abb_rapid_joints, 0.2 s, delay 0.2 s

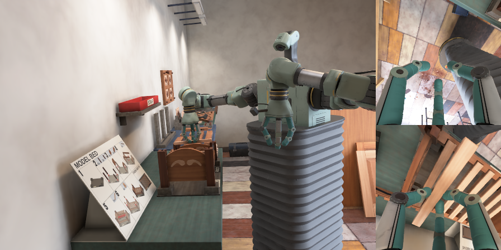R joints 47 78 -35 129 -133 129 133, 332 -386 164, 0 5 -100, 67 75 3, 20, tips 0 -23 147, 12 10 144, -12 10 144. L joints 97 49 -74 125 -119 126 -46, 389 204 254, 1 -6 -100, 18 -98 6, 38, tips 0 28 147, 23 -13 147, -23 -13 146. Torso joints 351. Base. Camera 1166 828 506, -55 -82 -17, -82 57 -8
T_ROB_R: MoveAbsJ [47.2,78.4,-35.3,128.9,-132.6,128.7,132.8], vmax, fine, tool0;
T_ROB_R: g_MoveTo 20.2;
T_ROB_R: Set_thumb [0.0,-23.3,146.7];
T_ROB_R: Set_index [11.7,10.2,144.3];
T_ROB_R: Set_middle [-11.7,10.2,144.3];
T_ROB_L: MoveAbsJ [96.8,49.3,-74.2,124.7,-118.8,126.0,-46.1], vmax, fine, tool0;
T_ROB_L: g_MoveTo 38.1;
T_ROB_L: Set_thumb [0.0,27.9,147.1];
T_ROB_L: Set_index [23.0,-13.2,146.7];
T_ROB_L: Set_middle [-23.2,-13.4,146.4];
Set_torso [351.0];
Set_base [0.0,0.0,0.0];

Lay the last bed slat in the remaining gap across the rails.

T_ROB_R: MoveAbsJ [44.3,71.7,-38.5,128.2,-138.8,126.2,137.2], vmax, fine, tool0;
T_ROB_R: g_MoveTo 5.6;
T_ROB_R: Set_thumb [0.0,-14.0,143.3];
T_ROB_R: Set_index [8.2,5.0,142.0];
T_ROB_R: Set_middle [-8.2,5.0,142.1];
T_ROB_L: MoveAbsJ [96.8,49.4,-74.1,124.9,-118.8,125.9,-46.0], vmax, fine, tool0;
T_ROB_L: g_MoveTo 38.3;
T_ROB_L: Set_thumb [0.0,28.0,147.1];
T_ROB_L: Set_index [23.3,-13.3,146.9];
T_ROB_L: Set_middle [-23.5,-13.4,146.4];
